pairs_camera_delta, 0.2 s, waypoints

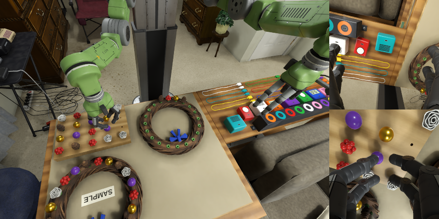R -230 43 591, -5 58 81, 75 -51 41, 15, tips 18 -15 147, 18 15 146, -18 16 146, -18 -15 146. L 382 -33 510, -6 58 81, -88 36 -32, 126, tips 18 74 147, 18 -74 147, -18 -74 147, -18 74 147. Base. Camera 627, 6 -59 -81

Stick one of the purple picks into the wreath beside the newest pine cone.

R: position x=-13 y=+18 z=+10 rotation rx=-0.6 ry=-1.2 rz=-0.4 grip=+1 thumb thumb_x=+0 thumb_y=+1 thumb_z=-1 index index_x=+0 index_y=+0 index_z=+0 middle middle_x=+0 middle_y=+0 middle_z=+0 ring ring_x=+0 ring_y=+0 ring_z=+0 | L: position x=+0 y=+0 z=+0 | base forward=+0 left=+0 turn_left=+0.0
